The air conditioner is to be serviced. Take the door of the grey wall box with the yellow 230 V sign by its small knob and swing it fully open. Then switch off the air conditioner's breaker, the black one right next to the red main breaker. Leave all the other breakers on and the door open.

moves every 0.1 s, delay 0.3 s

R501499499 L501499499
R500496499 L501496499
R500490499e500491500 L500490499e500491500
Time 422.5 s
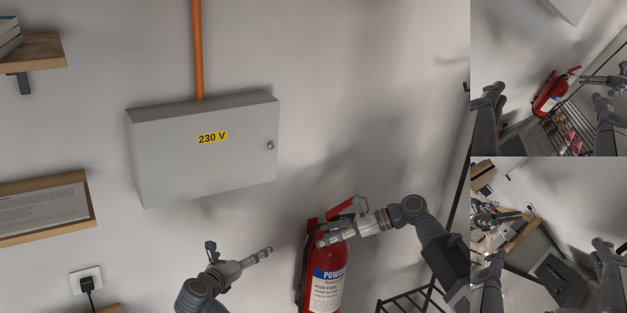C528 R562693485411545511531539587126t500425646i512574647m488574647e623672455 L505690465544527586585456470126t500575645i512426647m488426647e496680396

R500482499e500483500 L500481499e500482500
R501475499e500476500 L501474499e500476500
R501471499e500473500 L501471499e500473500
R501470499e500472500 L501471499e500473500
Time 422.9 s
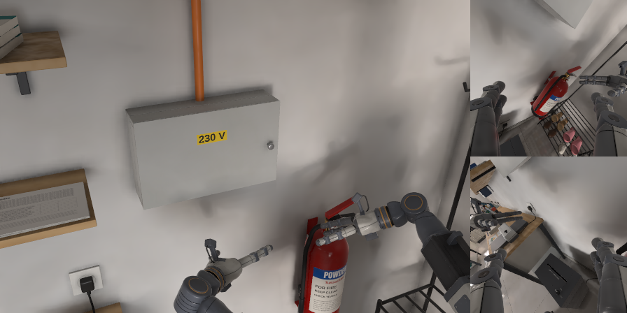C528 R562689485411545511531539587126t500425646i512574647m488574647e623669455 L505686465544527586585456470126t500575645i512426647m488426647e496676396

R501473499e500474500 L500473499e500475500
R500476499e500477500 L500475499e500477500
R500478500e500480500 L500478499e499479501
R500481499e500482500 L501481499e500482500
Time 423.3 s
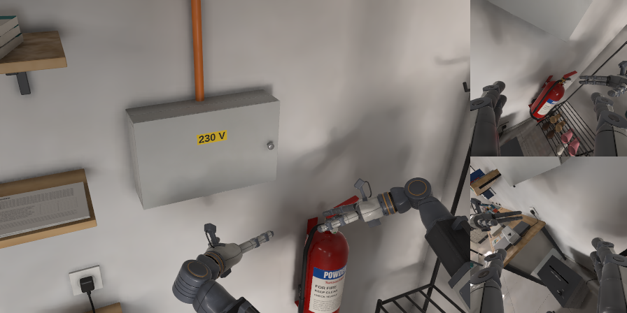C528 R562678485411545511531539587126t500425646i512574647m488574647e623658455 L505675465544527585585456470126t500575645i512426647m488426647e496665396

R501486499e501486499 L501487500e501486500
hold
hold
hold
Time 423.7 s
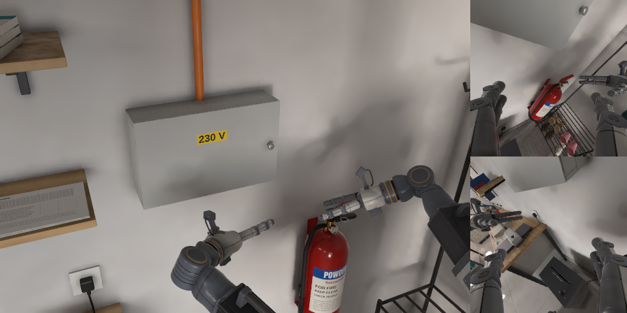C528 R562670485411545511531539587126t500425646i512574647m488574647e623650455 L505668465544527586585456470126t500575645i512426647m488426647e496657396

hold
hold
L503495500502499503500t500493500i500507500m500507500
L507491502505498506500t500488500i500512500m500512500
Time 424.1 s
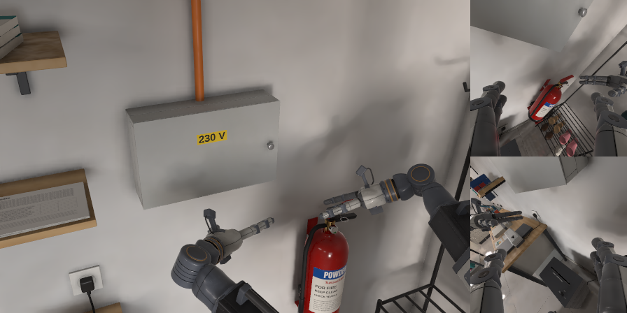C528 R562670485411545511531539587126t500425646i512574647m488574647e623650455 L505668465544527585585456470126t500575645i512426647m488426647e496657396

L511487505507497511500t500489500i500511500m500511500
L513485508508496514500t500491500i500511500m500511500
L515483509509495516500t500493500i500511500m500511500
L516482509509495517500t500494500i500511500m500511500
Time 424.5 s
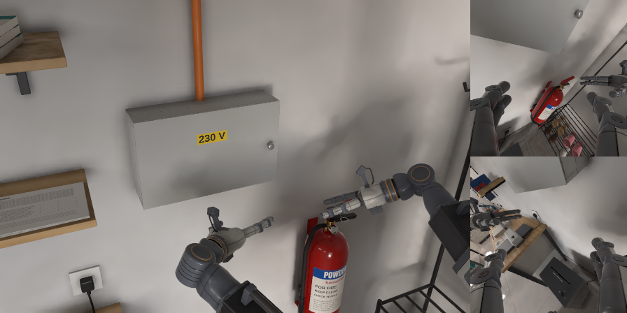C528 R562670485411545511531539587126t500425646i512574647m488574647e623650455 L507665467540526588589465470110t500564646i512437647m488437647e500656395

L516482508509494517500t500494500i500511500m500511500
L515482509509494518500t500494500i500511500m500511500
L515482509508494518500t500493500i500511500m500511500
L515483509507494518500t500492500i500511500m500511500
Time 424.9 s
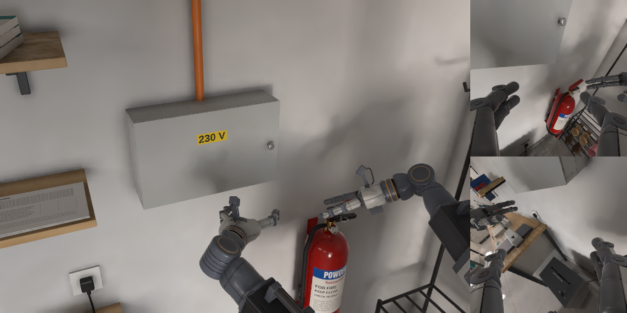C528 R562670485411545511531539587126t500425646i512574647m488574647e623650455 L513658471528522594596490474089t500556646i512450647m488450647e512653395

L515483509506494518500t500491500i500512500m500512500
L514483509505493519500t500491500i500512500m500512500
L514484509505493519500t500491500i500512500m500512500
L514484509504493519500t500490500i500506500m500506500
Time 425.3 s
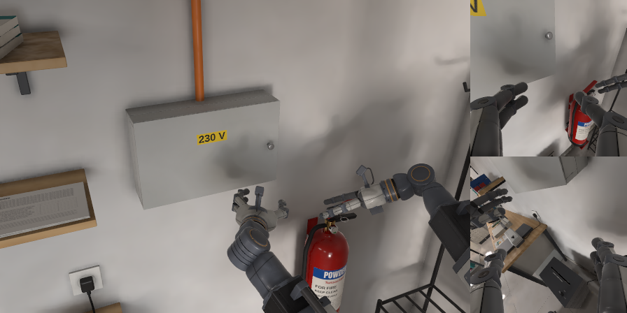C528 R562670485411545511531539587126t500425646i512574647m488574647e623650455 L519652475514517597597518482066t500547646i512463647m488463647e523650396

L513485510504493519500t500489500i500504500m500504500
L512485510503493519500t500488500
L512485510502493519500t500494498i500507498m500507498
L511486510502492518500t500496500i500501500m500501500
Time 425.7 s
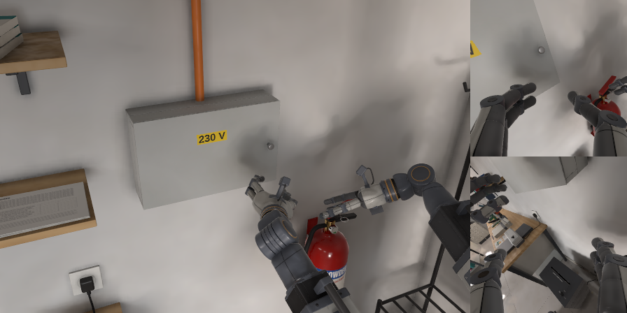C528 R562670485411545511531539587126t500425646i512574647m488574647e623650455 L524646479500513599590544494044t500535646i512473647m488473647e534648398

L510487510501492518500t500497500
L510488510500492519500t500498500
L509488510499492519500
L508489511499492519500
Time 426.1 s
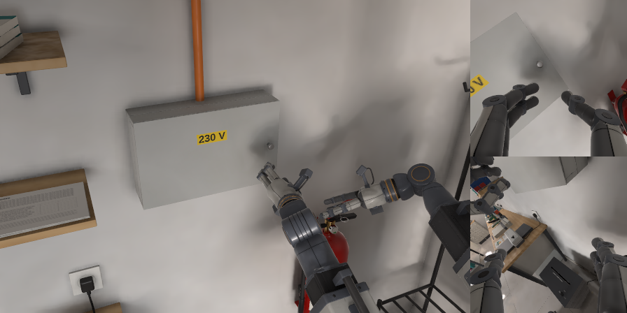C528 R562670485411545511531539587126t500425646i512574647m488574647e623650455 L528640484485508599573569505034t500527646i512476647m488476647e543646402

L506490511499492519500
L504492511498492518500
L502493511497492517500
L501495510497493515500
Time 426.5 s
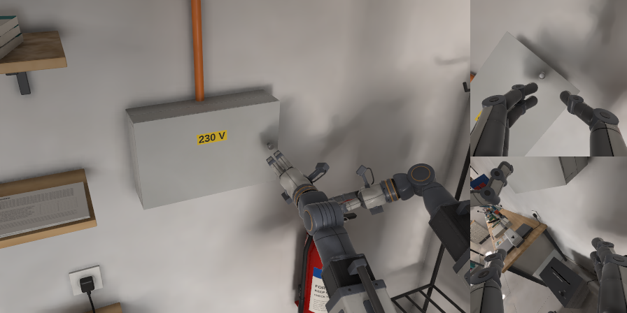C528 R562670485411545511531539587126t500425646i512574647m488574647e623650455 L531636489474504596553584511034t500526645i512475647m488475647e552644407

L501497507498494511500
L500497504499496508500
L500498502499498504500
L500498500
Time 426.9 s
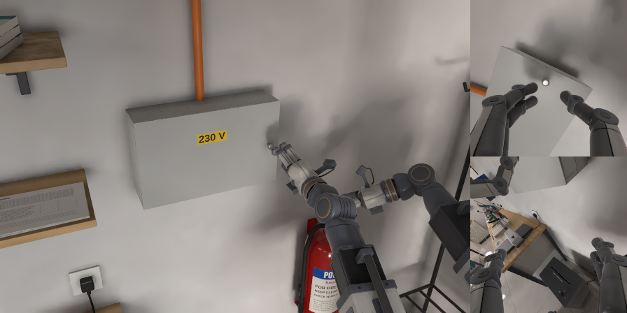C528 R562670485411545511531540587126t500425646i512574647m488574647e623650455 L531634493464501593534593512034t500526645i512475647m488475647e557644413

hold
hold
hold
hold
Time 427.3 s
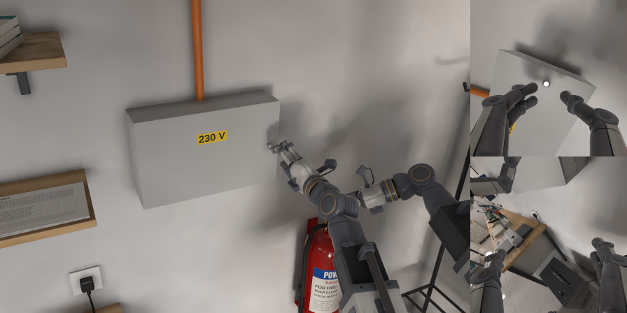C528 R562670485411545511531540587126t500425646i512574647m488574647e623650455 L531634494462500592530595512034t500526645i512475647m488475647e557644414

hold
L500498498
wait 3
L493498509t500499500i500502500m500502500
L486498520t500494498i500506498m500506498
L484498526t500499500i500502500m500502500
L486499524t500493499i500506499m500506499
L490499518t500500501i500499501m500499501
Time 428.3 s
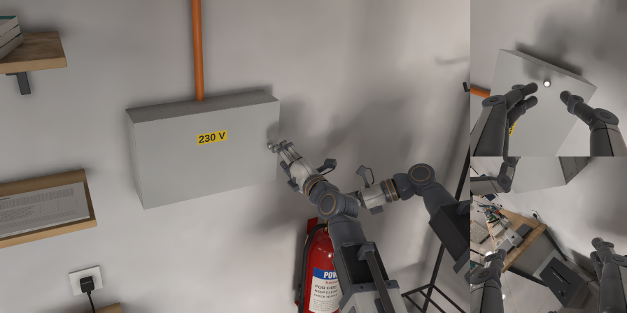C528 R562670485411545511531539587126t500425646i512574647m488574647e623650455 L529633496462500592530595512032t500526645i512476647m488476647e555643418

L494499512t500497499i500503499m500503499
L498498505t500499501i500502500m500502500
L499498501t500491501i500504500m500504500
hold
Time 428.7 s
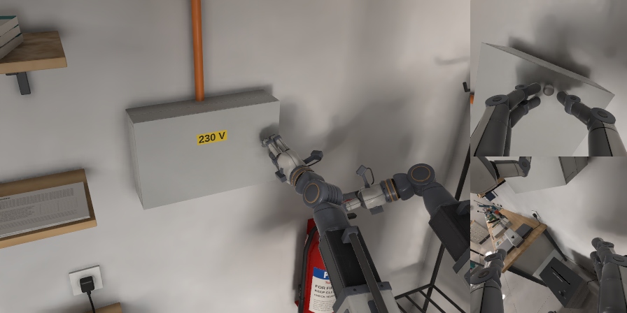C528 R562670485411545511531540587126t500425646i512574647m488574647e623650455 L524634505462500592530595512024t500521645i512480646m488480646e551643426

Lt500496500i500504500m500504500
Li500504501m500504501
L500498500i500504501m500504501
Lt500496498i500502499m500502499
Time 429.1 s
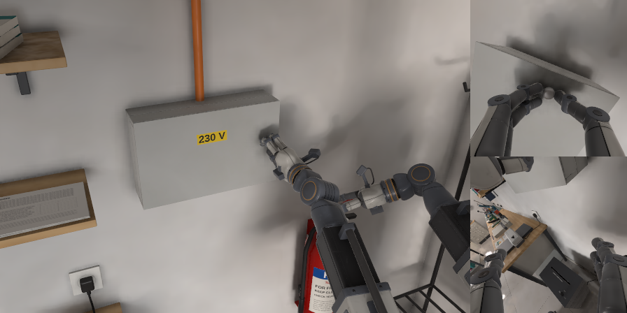C528 R562670485411545511531539587126t500425646i512574647m488574647e623650455 L524634506462500592530595512014t500515646i512484646m488484646e551643427

Lt500485494i500509496m500508496
Lt500478490i500514493m500513493
L501498496500502500500t500482491i500513494m500510495
L502497492500504500500t500484493i500513495m500506498
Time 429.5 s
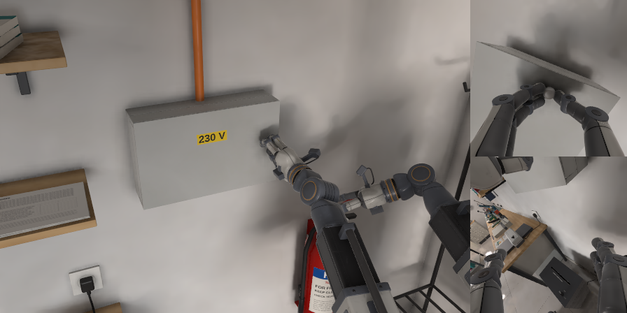C528 R562670485411545511531540587126t500425646i512574647m488574647e623650455 L524634507462500592530595512008t500513645i512487646m488489645e551643427

L503497486500506500500t500486494i500512496m500501501
L504497481500509500500t500487494i500511496m500499501
L505497474500512500500t500489495i500510497m500498501
L504497469500514500500t500490496i500509497m500497501
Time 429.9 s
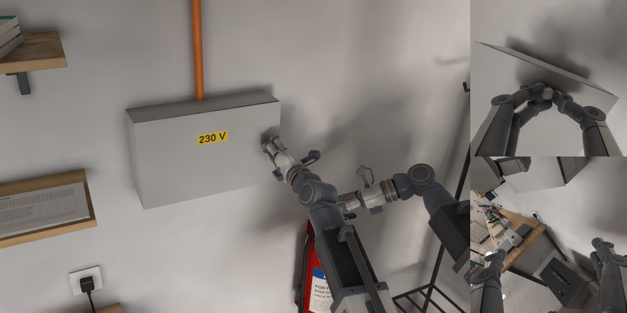C528 R562670485411545511531540586126t500425646i512574647m488574647e623650455 L525634504467501594531595510001t500510644i512487646m488499641e549643424

L504498464500516500500t500491496i500508497m500496501
L503498460501518500500t500492497i500507498m500497502
L501497458501518500500t500493497
L499497458500518500500m500498501
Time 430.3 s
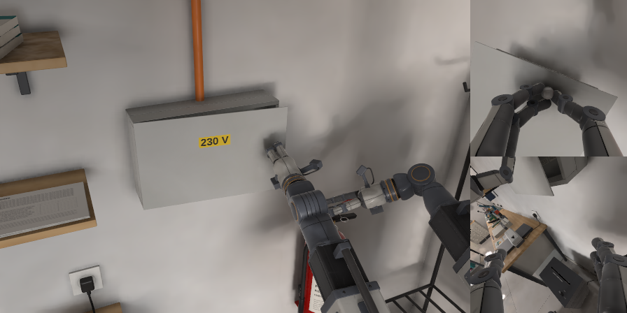C528 R562670485411545511531540587126t500425646i512574647m488574647e623650455 L528634493486501599532595504002t500511645i512487646m488496643e543644411

L497497458500517500500i500506497
L496498458501515500500t500493497i500505498
L494498458501514500500i500506497
L493498459500513500500m500499500
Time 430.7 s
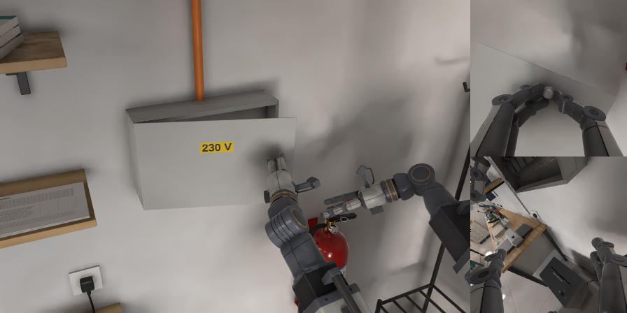C528 R562670485411545511531540587126t500425646i512574647m488574647e623650455 L529634475514501599532595495005t500512645i512487646m488494644e532644396

L491497460500512500500t500492497i500507497
L489498460500512500500
L487498460501511499500t500490496i500507497m500501500
L486498461501509499500
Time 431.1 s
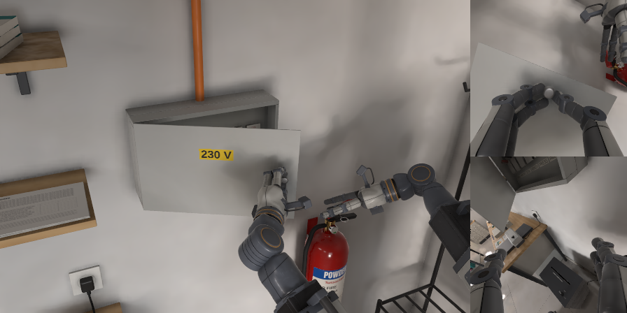C528 R562670485411545511531540587126t500425646i512574647m488574647e623650455 L527634460530501595531595490005t500513645i512487646m488493644e523645384

L484498462500508500500
L483497462500507500500
L481497463500506500500
L480498464501505500500t500490496i500506498m500499500
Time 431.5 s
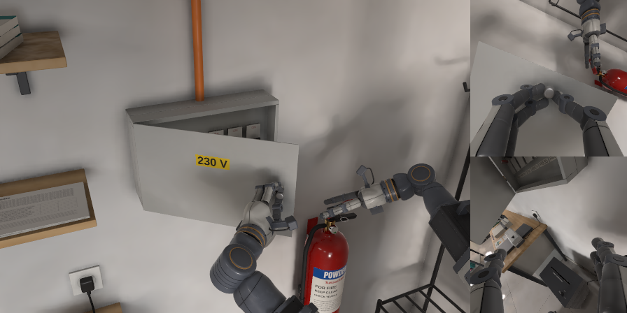C528 R562670485411545511531540587126t500425646i512574647m488574647e623650455 L522634444543500590529595486005t500513645i512487646m488494644e513645374

L478498465501505500500
L477498466500504499500t500491496i500505498
L476498467500503499500
L475498468
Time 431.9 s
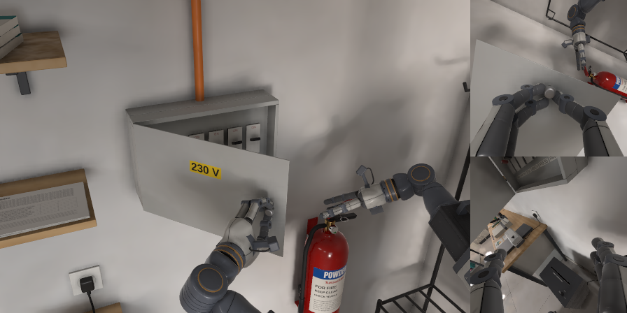C528 R562670485411545511531540587126t500425646i512574647m488574647e623650455 L514634430550500587528595484005t500513645i512488646m488493644e503645365

L474498469500501500500t500490496
L473498470i500506498m500501500
L471498471t500489496
L470498472500499500500
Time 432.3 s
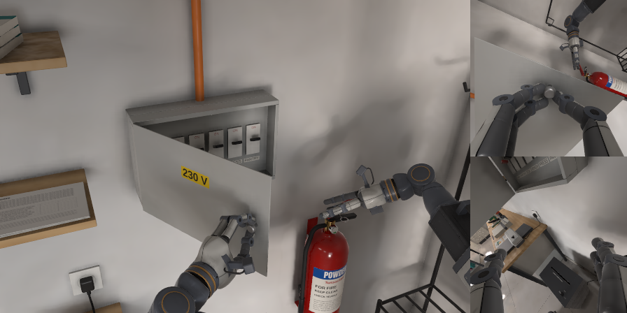C528 R562670485411545511531540587126t500425646i512574647m488574647e623650455 L504634417552500585528595483005t500513645i512488646m488493644e493644356

L470498473500498500500
L469498475500497500500t500490496i500505498m500499500
L469498477500497500500t500491496i500504498
L468497478500497500500t500492497i500503499m500498501
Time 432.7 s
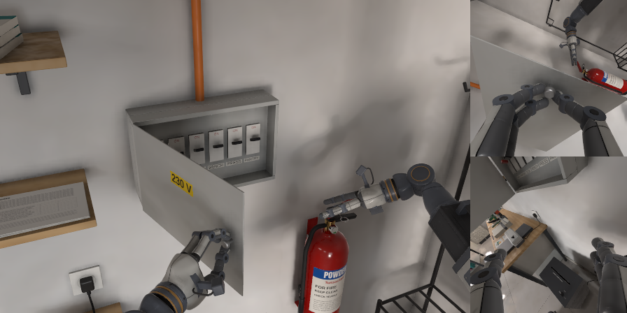C528 R562670485411545511531540587126t500425646i512574647m488574647e623650455 L491634406551500586528595483005t500513646i512488646m488494644e482644348

L467498479500497500500
L466498480500497500500t500492496
L465498482500496500500i500504499
L464498484500496500500i500503499
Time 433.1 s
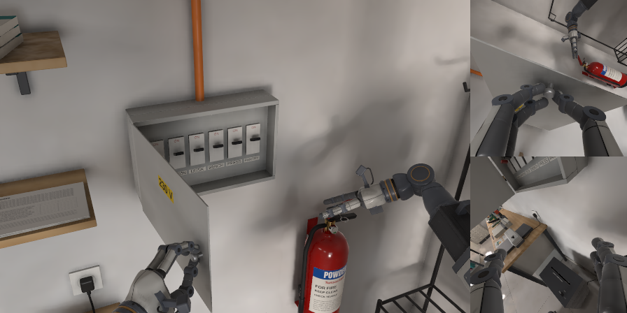C528 R562670485411545511531540587126t500425646i512574647m488574647e623650455 L477634398548500588528595485006t500513646i512487646m488492644e471643340

L464498485500496500500
L463498487500496500500i500504499
L463497489500496500500
L462497491500496500500t500491496i500506498m500500499
